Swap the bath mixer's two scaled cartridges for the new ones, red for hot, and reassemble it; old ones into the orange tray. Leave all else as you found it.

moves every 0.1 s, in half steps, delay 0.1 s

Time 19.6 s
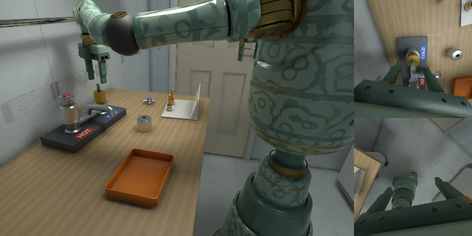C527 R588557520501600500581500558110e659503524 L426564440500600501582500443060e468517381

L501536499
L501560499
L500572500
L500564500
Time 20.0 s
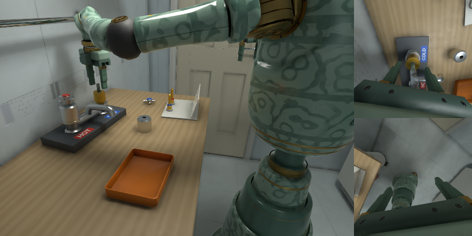C527 R588557520501600500581500558110e659503524 L427573440501600501582500443060e469521381

L500542500
L501522499
L501512499
hold
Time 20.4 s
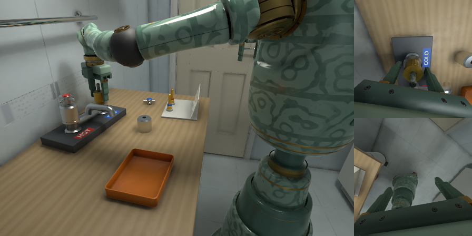C527 R588557520501600500581500558110e659503524 L426581440501600501582500443060e470524382

hold
L500498500500500500460
L501498499500498500460
L503500500500500500460
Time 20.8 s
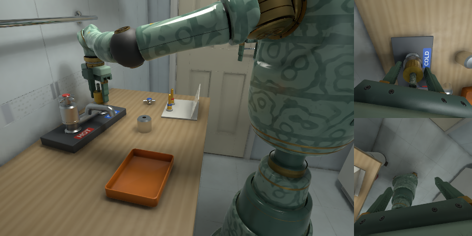C527 R588557520501600500581500558110e659503524 L426582440500600501582500443045e470524382

L501500499500500500490
L501500499500496500490
L501500499500478500490
L501500499500452500500
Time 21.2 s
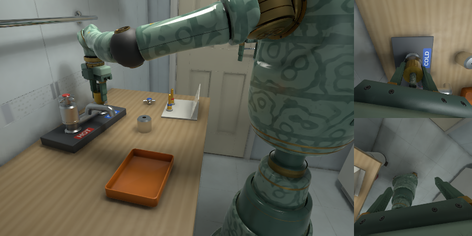C527 R588557520501600500581500558110e659503524 L426582440500600501584500445040e470524382

L503500500500422500500e497490497
L503500500500400500500
L501500499500390500500
L501500499500388500500
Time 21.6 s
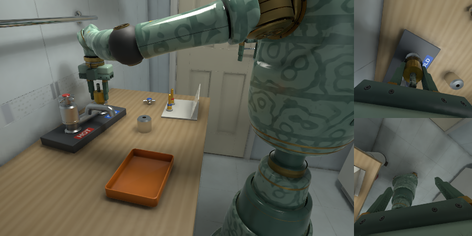C527 R588557520501600500581500558110e659503524 L426582440500600501599499512040e469522381

L501500499500388500500
L501500499500390500500
L501500499500390500500
L501500499500390500500
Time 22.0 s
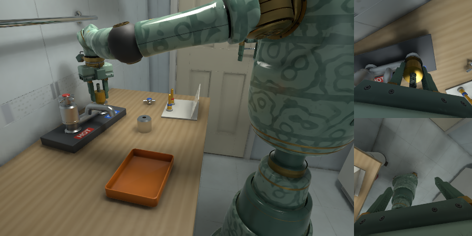C527 R588557520501600500581500558110e659503524 L426582441500600501568499573040e469522381

L503500500500388500500
L503500500500390500500
L503500500500388500500
L503500500499388499500
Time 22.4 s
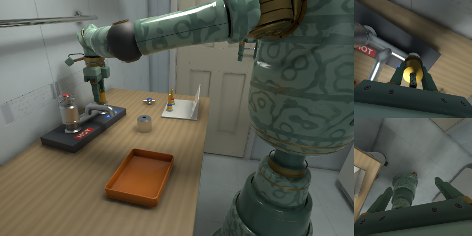C527 R588557520501600500581500558110e659503524 L426582440500600501483499599040e469520381

L503500500499390499500e497486503
L503500500500396500500
L501500499499434499500
L503500500499474499500
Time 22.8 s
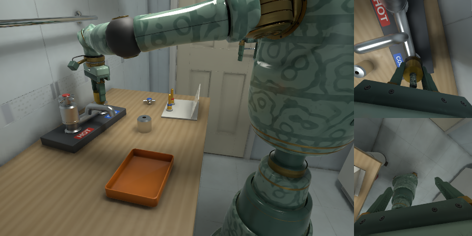C527 R588557520501600500581500558110e659503524 L426582440500600501427499568040e468518381

hold
hold
L503500500499500499510
hold
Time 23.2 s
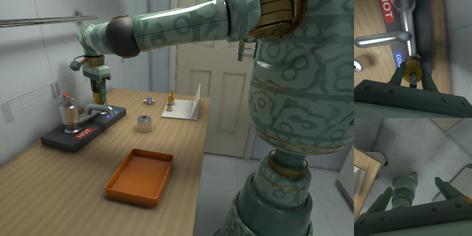C527 R588557520501600500581500558110e659503524 L426582440500600501424499565040e468518381

hold
hold
L499498499500508500500
L500498500500544500500
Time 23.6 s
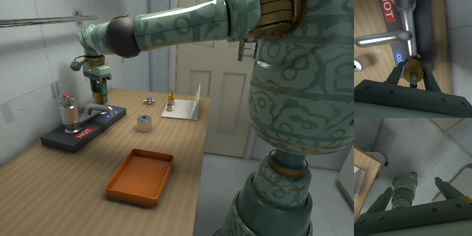C527 R588557520501600500581500558110e660503524 L427582441501600501424500565050e468518381

L501498499500582500500
L501500499500602500500
L501500499500604500500
L500498500500604500500
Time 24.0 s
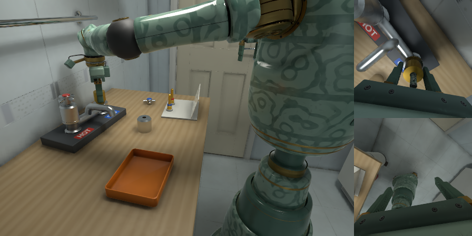C527 R588557520501600500581500558110e659503524 L427582440500600501472500596050e468519381

L500498500500606500500
L500500500500606500500
L500500500500604500500
L501500499500604500500
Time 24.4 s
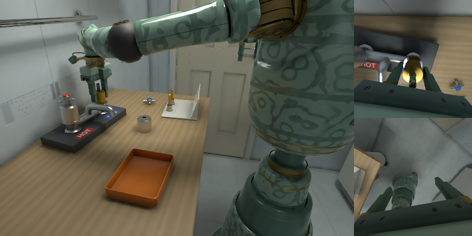C527 R588557520501600500581500558110e659503524 L426582441500600501556499583050e469521381

L501498499500604500500
L501498499500604500500
L500498500500606500500
L500500500500604500500
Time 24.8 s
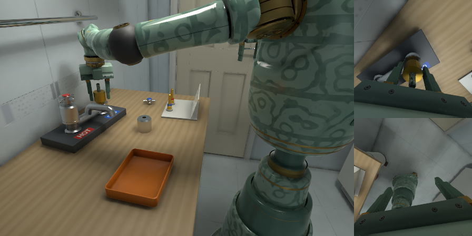C527 R588557520501600500581500558110e659503524 L427582440500600501595500531050e469522381

L500500500500606500500
L501500499500606500500
L501500499500606500500
L500498500500604500500
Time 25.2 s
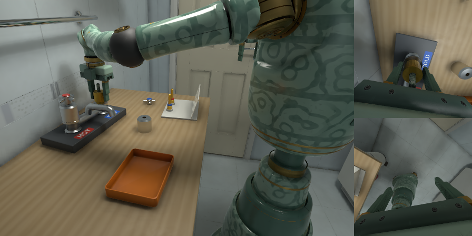C527 R588557520501600500581500558110e659503524 L427582440500600501589500455050e470524381

L500498500500604500500e500498500
L500498500500604500500
L500498500500606500500
L501500499500606500500
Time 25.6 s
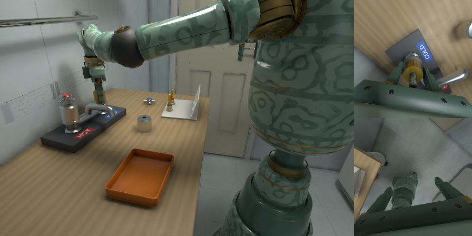C527 R588557520501600500581500558110e659503524 L426582441500600501533501406050e470524382

L501500499500600500460
L501500499500570500460
L500498500500532500460
L500498500500490500500
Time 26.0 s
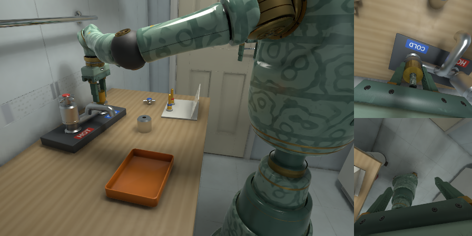C527 R588557520501600500581500558110e659503524 L427582440500600501474501404040e470526382

L500498500500456500500
L500498500500422500500
L500498500500400500500
L500498500500390500500
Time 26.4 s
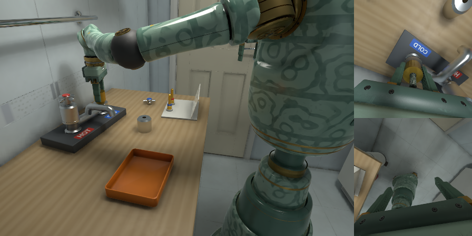C527 R588557520501600500581500558110e659503524 L427582440501600501513501401040e470525382

L500498500500388500500
L500498500500388500500
L501498499499388501500
L501498499499390501500
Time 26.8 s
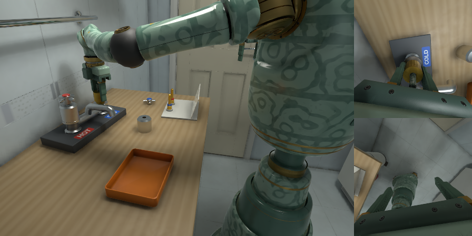C527 R588557520501600500581500558110e659503524 L426582441501600501582500442040e470524382

L501498499500388500500
L501498499500388500500
L501498499500388500500e497486497
L501498499500390500500
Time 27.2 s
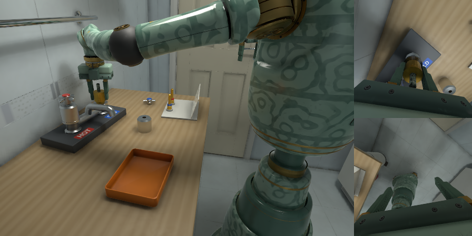C527 R588557520501600499581500558110e659503524 L426582441501600501598499519040e469523381

L501498499500388500500
L501498499500388500500
L503498497499386501500
L504498498499388501500
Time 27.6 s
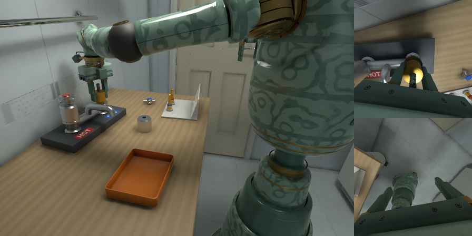C527 R588557520501600499581500558110e659503524 L426582441500600501553499585040e469521381

L504498498500388500500
L503498500500388500500
L503498500500388500500
L503498500500386500500
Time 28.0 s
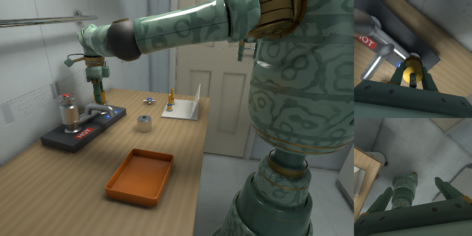C527 R588557520501600500581500558110e659503524 L426581440500600501464499593040e469520381

L503498500500396500500
L503498500500432500500
hold
hold
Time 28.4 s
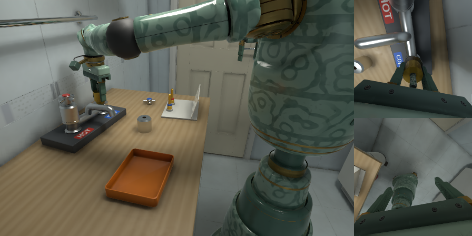C527 R588557520501600500581500558110e659503524 L426581440500600501424499565040e468519381

hold
L503500500500500500510
hold
hold
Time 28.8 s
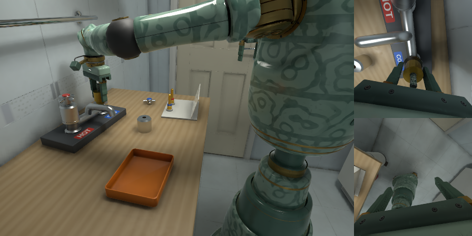C527 R588557520501600500581500558110e659503524 L426582441500600501423499564050e468519381

hold
L500498500500524500500
L500498500500564500500
L501498499500594500500
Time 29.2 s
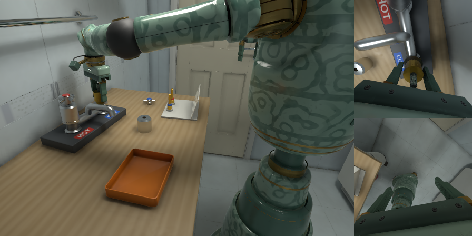C527 R588557520501600500581500558110e660503524 L426581441500600501432499573050e468519381

L501500499500606500500
L500500500500606500500e499500501
L500498500500606500500
L500498500500604500500
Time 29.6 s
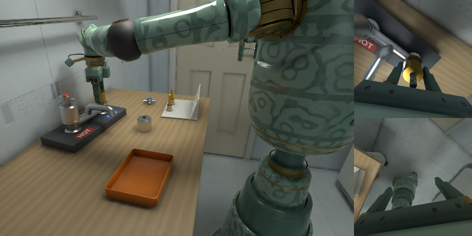C527 R588557520501600500581500558110e659503524 L426582441500600501501499600050e469520381

L501500499500606500500
L501500499500606500500
L500498500500606500500
L500498500500606500500
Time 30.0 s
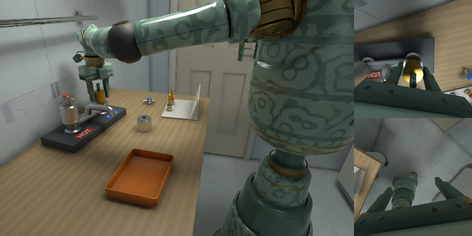C527 R588557520501600500581500558110e659503524 L426581440500600501577499564050e469521381

L500498500500606500500
L501500499500606500500
L501500499500604500500
L501498499500604500500
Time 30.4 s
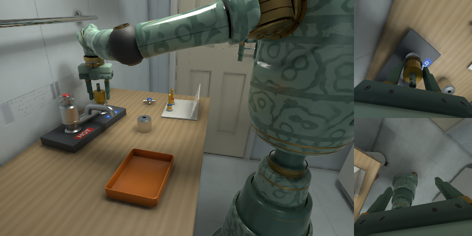C527 R588557520501600500581500558110e659503524 L427582440501600501600499493050e469523381

L500498500499606501500
L500500500500606500500
L500500500500604500500
L501500499500606500500
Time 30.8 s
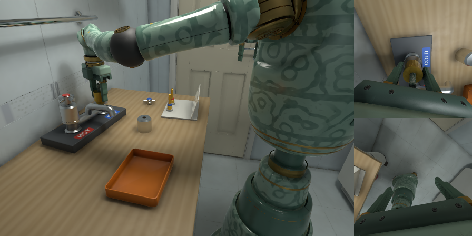C527 R588557520501600500581500558110e659503524 L426582440501600501566500425050e470524382

L500498500500606500500
L500498500500604500500
L501500499500604500500
L501500499500586500460e500498497
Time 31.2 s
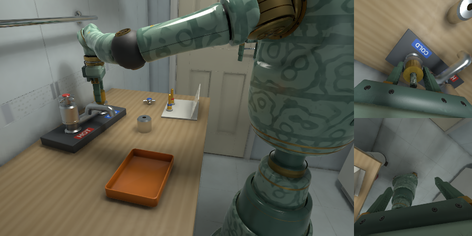C527 R588557520501600500581500558110e659503524 L426581441501600500505500400050e470525382

L500498500501552501460
L500498500501512501460
L500498500500472500490
L500498500500438500490
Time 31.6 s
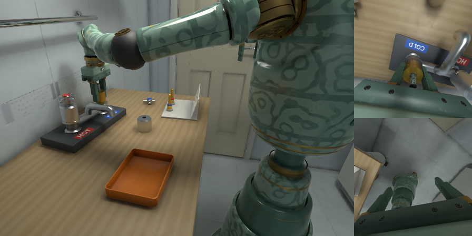C527 R588557520501600500581500558110e659503524 L427582440500600500482501402040e470525382

L500498500500410500490
L500498500500392500500
L500498500500388500500
L500498500500388500500
